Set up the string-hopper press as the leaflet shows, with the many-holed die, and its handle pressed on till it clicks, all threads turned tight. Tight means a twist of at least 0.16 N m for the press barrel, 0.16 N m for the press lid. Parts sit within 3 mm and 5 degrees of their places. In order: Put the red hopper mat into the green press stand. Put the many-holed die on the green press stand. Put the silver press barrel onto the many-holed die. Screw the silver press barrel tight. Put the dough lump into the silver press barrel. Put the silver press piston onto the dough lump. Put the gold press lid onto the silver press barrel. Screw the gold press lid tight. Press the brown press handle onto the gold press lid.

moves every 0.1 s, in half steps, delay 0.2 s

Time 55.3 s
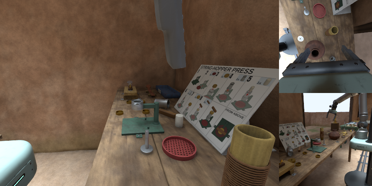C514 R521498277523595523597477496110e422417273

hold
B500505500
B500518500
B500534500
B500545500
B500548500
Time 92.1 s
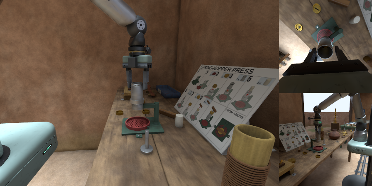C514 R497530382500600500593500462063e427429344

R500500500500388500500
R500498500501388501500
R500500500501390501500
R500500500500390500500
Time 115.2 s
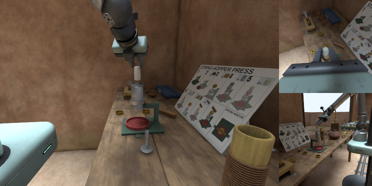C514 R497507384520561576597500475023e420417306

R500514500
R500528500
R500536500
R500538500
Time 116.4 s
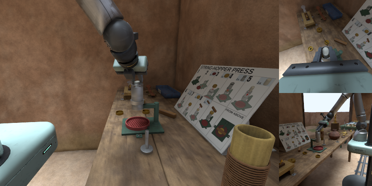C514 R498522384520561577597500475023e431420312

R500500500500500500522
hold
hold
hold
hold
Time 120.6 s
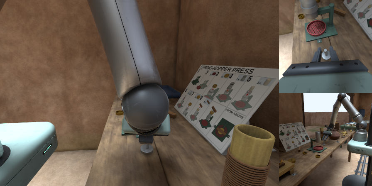C514 R505558344507567574600500491027e466436310

R500500500500500500472
hold
hold
hold
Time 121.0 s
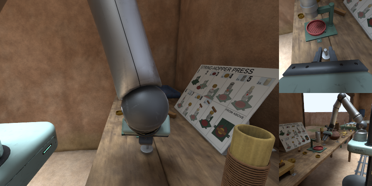C514 R505559343507567574600500491011e467436310

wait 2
R500482503
R498462507
R495438518
R493422531
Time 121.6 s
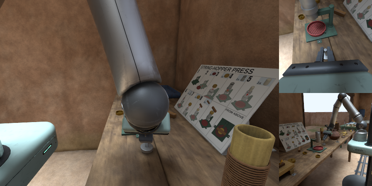C514 R505556344507567574600500491010e465435309

R486412542500498500500
R480410547
R474410550
R472410549
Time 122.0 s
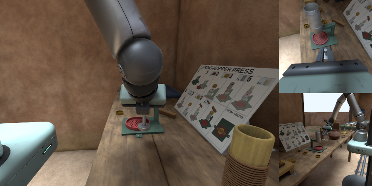C514 R503539351506567574600500491010e450426309

R470412551
R470414551
R473416551
R479422551
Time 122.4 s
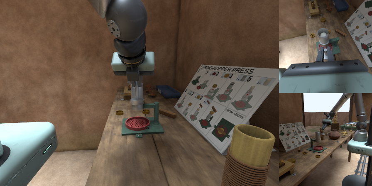C514 R496519362506567574600500491010e430419307

R486442542
R494466527
R499484511
hold
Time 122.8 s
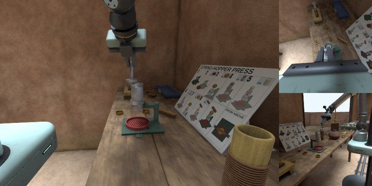C514 R492504372506567574600500491010e416417303

R500500500
hold
R503502503
R508504515
R514508531
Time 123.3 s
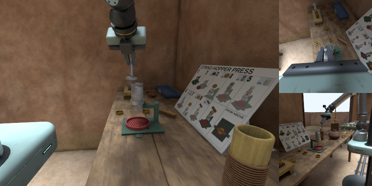C514 R492503373506567574600500491010e416417303

R519512542
R520514546
R515518535
R510524520
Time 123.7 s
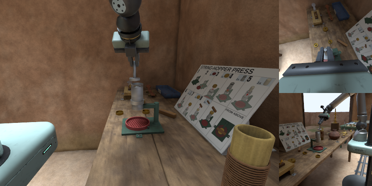C514 R496505380506567574600500492010e421417306

R504530507
R500530503
R500524500
R500518500
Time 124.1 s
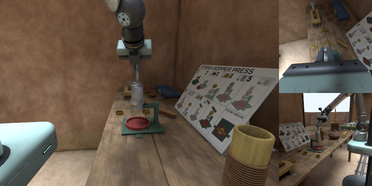C514 R497512384506567574600500491010e428419310

hold
hold
hold
R500500500500500500521
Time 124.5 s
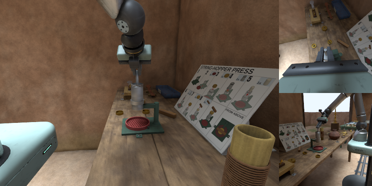C514 R497514384506567574600500491010e429419311

hold
hold
hold
hold
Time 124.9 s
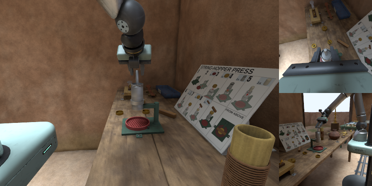C514 R497514384506567574600500491031e429419311

hold
R499482493
R499462493501502501516
R499446525506506500500
R498448566507510499519
R482476588507510499500
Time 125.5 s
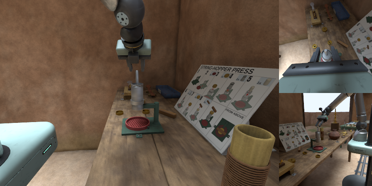C514 R497509384507566575599501490047e426418309

R466506594507506499506
R456528592506502498500
R454540589504502499505
R464550586504502499500
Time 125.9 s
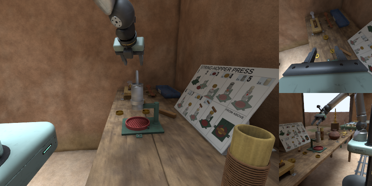C514 R492505403512562577599500485062e425418311

R477560585504502499505
R491566583504504499500e547530571
R502570581504504499505e546538579
R513574577504504499500e546546585
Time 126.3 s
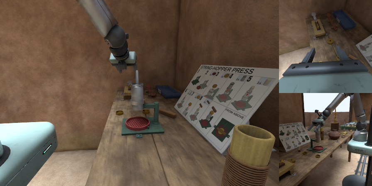C514 R485517422513560579599500483072e433422321

R521576572504504499504
R528576571504504499500
R534578569504506499504
R537578566506506498500
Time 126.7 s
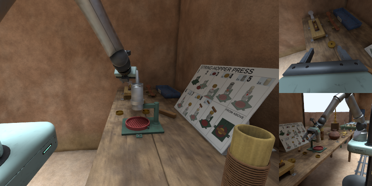C514 R488534439516558580598501480081e443432340

R539578565506506498504
R542578562504506499500
R542574559504504499500
R534556544503504497500
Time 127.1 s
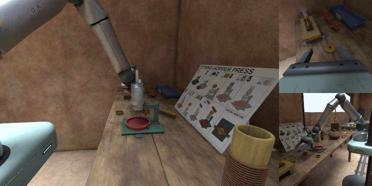C514 R497554456520555581597501476089e452452361

R524536530503504497500
R512516513
hold
hold
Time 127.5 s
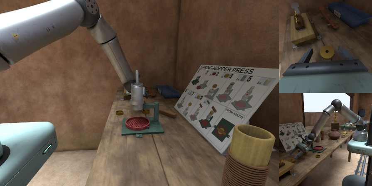C514 R502563463522553582596500474089e455462368

hold
R505514509500500500494
R506528516500500500486
R505536514
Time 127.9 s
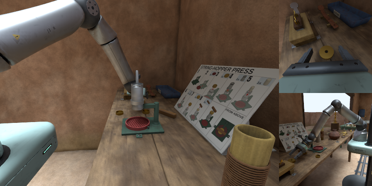C514 R502563463522553582596500474089e455462368

R504532507
R503522503
R501510501
hold
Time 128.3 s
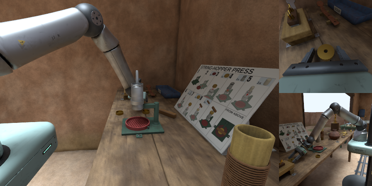C514 R503570466522553582596500474075e456468371

hold
R500500500500500500460
R500500500500500500460
R500500500500500500460
R500500500500500500490
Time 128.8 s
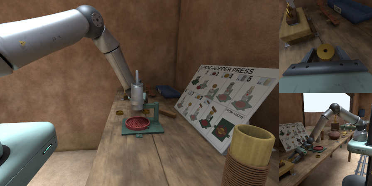C514 R503571466522553582596500474066e456469371

R500500500500500500490
R500500500500500500490
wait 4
R497484497
R495464494
R484440482500498500500
R472428469500496500500
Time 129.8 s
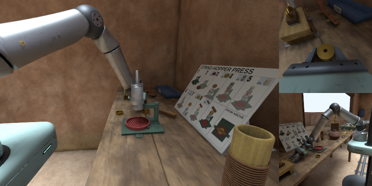C514 R503570465522553582596500474059e456468371

R461420460500496500500
R457420455500494500500
R457420452500494500500
R459420448500494500500
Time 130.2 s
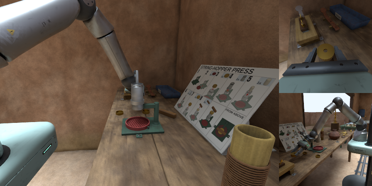C514 R497555459521553582597500476059e452454363

R464420444500494500500
R471422440500494500500
R480426432500492500500
R486428427500492500500
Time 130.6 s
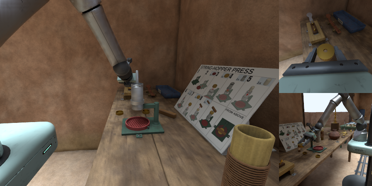C514 R488537448517553583598500480059e445438350

R496432423501490501500
R505438421499490501500
R513442416499490501500
R518444415500490500500
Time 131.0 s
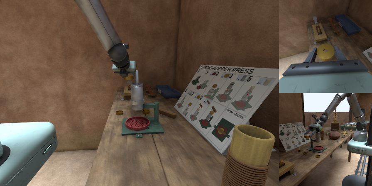C514 R485521432512553584599500486059e439427332

R523452412500488500500
R526456412500486500500
R528462411500482500500
R526468409500478500500
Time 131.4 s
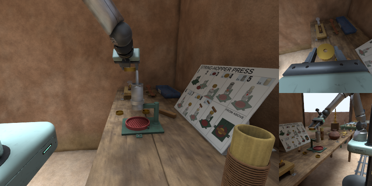C514 R489510414506553585600500494059e433421318

R525480411499472501500
R523494415499468501500
R521506436501470501500
R512510460501478501500
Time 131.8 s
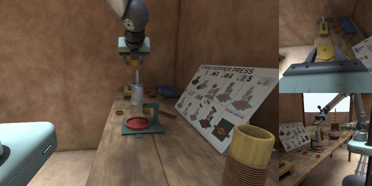C514 R494503394492553584599500510059e432420312

R507508481500488500500
hold
hold
R500500500
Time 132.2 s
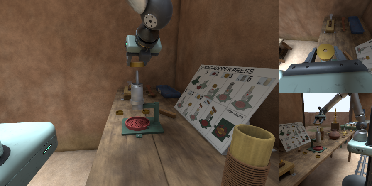C514 R497504384477553582596501526059e439422312

R500502500
R500512500
R500522500
R500528500
R500530500e512508513
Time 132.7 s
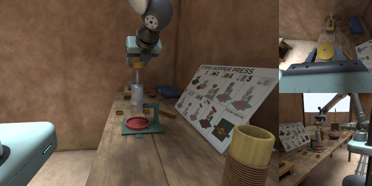C514 R497505384477553582596500527059e440422312

R500532500
R499534501
R499536499
R500534500
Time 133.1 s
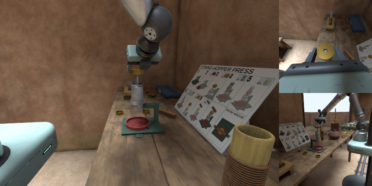C514 R497512385477553582596500526059e443424315

R500532500
R500526500500502500500
R501516499500516500500
R503508500500530500500
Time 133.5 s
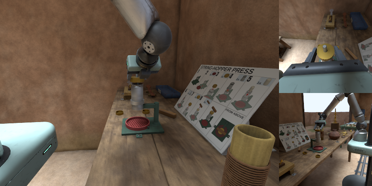C514 R497521385477553582596500526059e448427317

R501502499499536499500
R503502500500536500500
R504500502500536500500
R504502499500532500500
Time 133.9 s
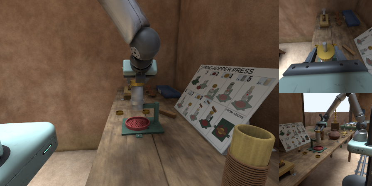C514 R497522384493553584600500508059e443424315

R503502500500520500500
hold
hold
R500500500
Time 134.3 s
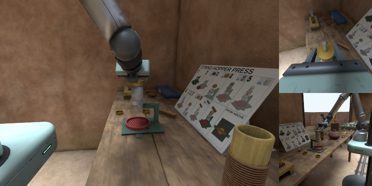C514 R497522384512553584599500485059e437422313

hold
hold
hold
R500500500500500500515
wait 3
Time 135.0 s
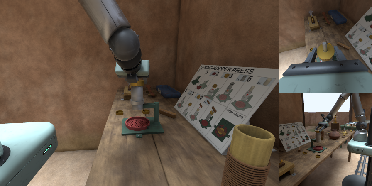C514 R497522384513553584599500485067e437422313

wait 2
R500478497486488502500
R499454493473474503500
R496440490467460500500
R495440488463448498500
